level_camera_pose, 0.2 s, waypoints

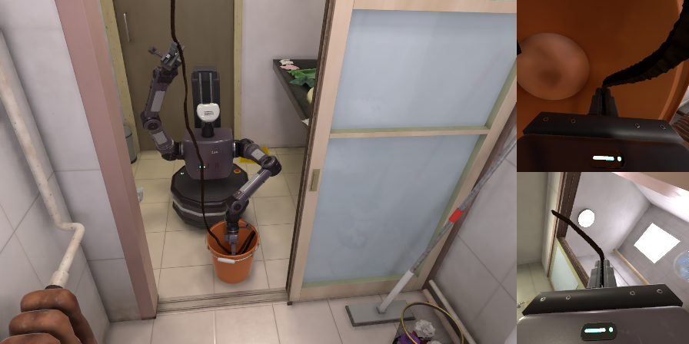R -303 319 1320, 32 -67 -67, -43 52 -74, 4. L -75 1372 1218, 6 87 -49, 12 -50 -86, 4. Camera 1556, 2 56 83, 100 -4 0
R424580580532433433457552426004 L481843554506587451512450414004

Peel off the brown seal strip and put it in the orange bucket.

R424580580532432434457552426000 L481843555507587451512450414000
